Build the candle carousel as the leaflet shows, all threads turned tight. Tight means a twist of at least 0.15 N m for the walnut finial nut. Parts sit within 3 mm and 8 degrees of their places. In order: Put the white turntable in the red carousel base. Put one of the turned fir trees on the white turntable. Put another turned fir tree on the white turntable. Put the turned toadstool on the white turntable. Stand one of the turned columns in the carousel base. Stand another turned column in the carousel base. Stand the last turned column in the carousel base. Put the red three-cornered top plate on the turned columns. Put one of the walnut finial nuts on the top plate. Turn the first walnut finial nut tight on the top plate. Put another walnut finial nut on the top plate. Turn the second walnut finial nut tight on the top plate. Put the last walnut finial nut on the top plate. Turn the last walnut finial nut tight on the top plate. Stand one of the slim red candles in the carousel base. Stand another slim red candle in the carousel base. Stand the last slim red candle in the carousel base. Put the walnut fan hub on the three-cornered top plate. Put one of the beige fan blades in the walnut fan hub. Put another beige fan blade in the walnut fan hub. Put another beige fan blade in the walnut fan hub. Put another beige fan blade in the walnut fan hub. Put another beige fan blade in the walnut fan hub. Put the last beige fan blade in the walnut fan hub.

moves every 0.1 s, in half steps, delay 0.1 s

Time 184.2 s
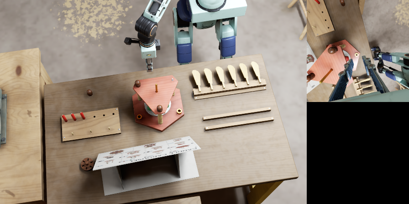C564 R477886481498600500489499599035e526779546

hold
B500498500
B500495500
R498500499 B500490500
B500486500
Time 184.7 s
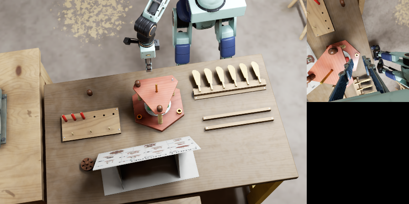C564 R476886481498600500489499599035e525779545

B500482500
B500478499
B500475499
B500472499
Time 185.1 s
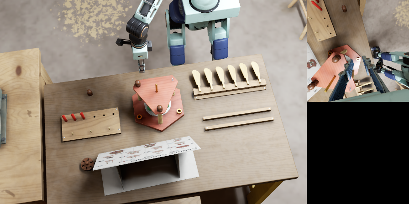C564 R467886480498600500489499599035e517779544

B499470500
B499467500
B500465499
B500463499
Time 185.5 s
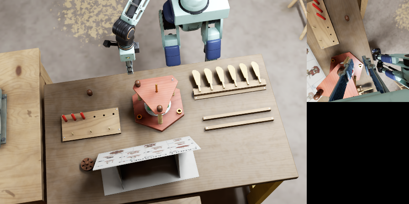C564 R452886478498600500489500599035e500779542

B500463499
B500462499
B500461499
B500462500
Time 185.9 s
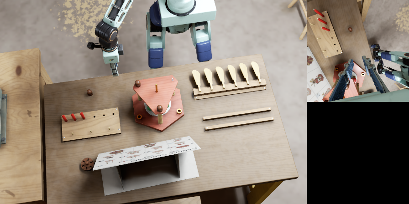C564 R435886475498600500489499599035e484779540

B499463500
B499465499
B500466499
B500468499
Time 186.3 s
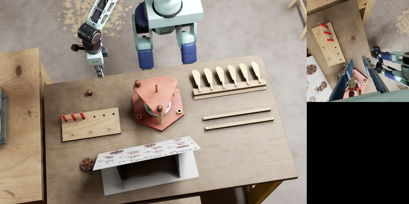C564 R420886474498600500490499599035e469779538

B500470499
B500473500
B500476500
B500480500
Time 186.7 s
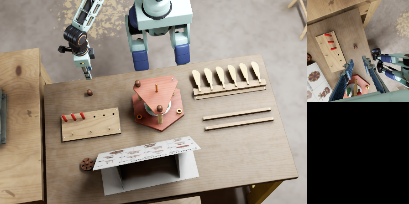C564 R408886472498600500490499599035e457779536

B500485499
B500489500
B500493500
hold
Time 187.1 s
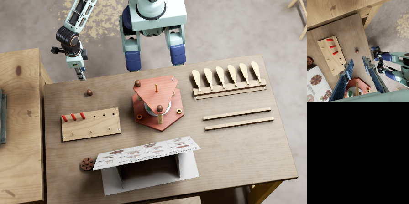C564 R402886471499600500490499599035e451779536

hold
hold
R500492500500480500500
R500488500500458500500
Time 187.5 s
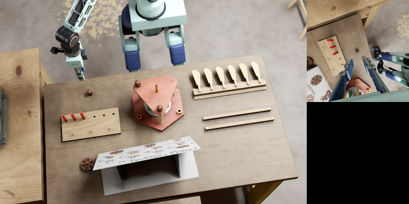C564 R402886471498600500484499599035e451779536

R500488500500444500500
R501494498500434500507
R498504499502430501500
R500516500503428499500
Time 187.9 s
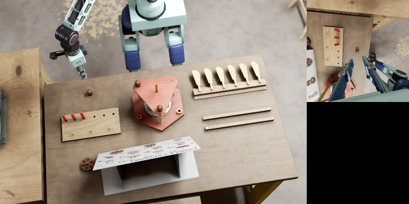C564 R402884471498600500441499581042e450779537

R503528499501430498500
R501540498500428500500
R501552498500428500500
R501560498500430500500e466516494
